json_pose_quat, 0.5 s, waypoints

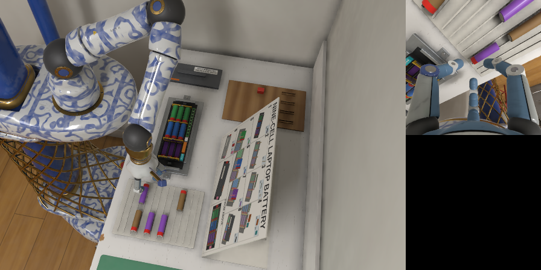R 316 -199 57, -2 1 -100, -92 -39 2, 44, tips 0 -30 146, 26 15 146, -26 15 147. Base. Camera 566 -728 1213, -8 53 -85, 99 17 2
{"arm": {"position": [0.316, -0.199, 0.057], "rotation": [0.002, 0.835, -0.550, -0.012], "gripper": 0.044, "thumb": [0.000, -0.030, 0.146], "index": [0.026, 0.015, 0.146], "middle": [-0.026, 0.015, 0.147]}, "base": [0.000, 0.000, 0.000]}

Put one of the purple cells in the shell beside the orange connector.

{"arm": {"position": [0.311, -0.231, 0.043], "rotation": [-0.003, 0.705, -0.709, -0.006], "gripper": 0.045, "index": [0.027, 0.016, 0.146], "middle": [-0.026, 0.016, 0.147]}}
